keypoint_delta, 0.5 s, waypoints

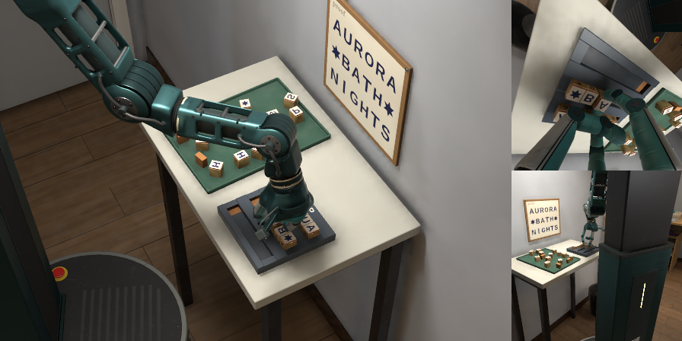R 16 1309 1034, -12 96 25, -47 -28 84, 32, tips 0 30 106, 19 11 157, -19 11 158. Base. Camera 1357, -2 74 67, 100 2 0

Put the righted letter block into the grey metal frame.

R501506497494496513508505488t500500500i488493495m512493495 B500500500
